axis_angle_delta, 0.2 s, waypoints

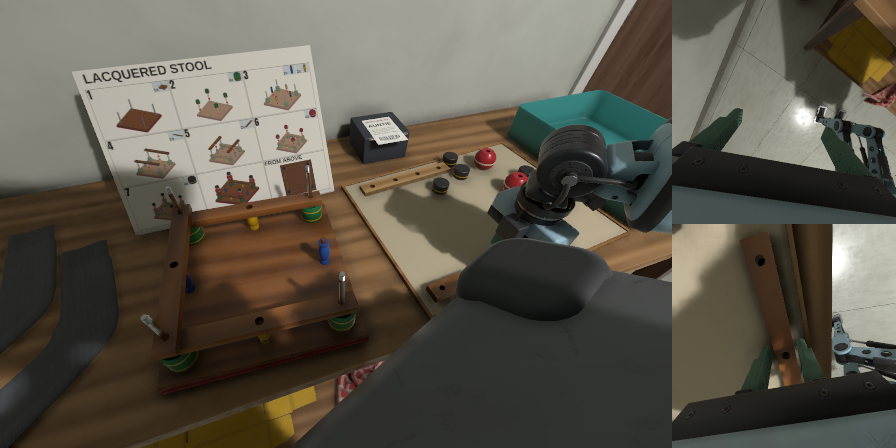R 255 -480 33, 0 0 -100, -96 28 0, 35. L 303 548 156, 0 0 -100, 0 -100 0, 110. Base. Head -39 47. Camera 190 -50 468, 53 -43 -73, -63 -78 0

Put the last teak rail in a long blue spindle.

right position: 0.0 0.0 -1.0; rotation: -0.09 -0.99 -0.12 0.1
left position: 0.0 0.0 0.0
base: 0.0 0.0 0.0
head: 0.1 0.0
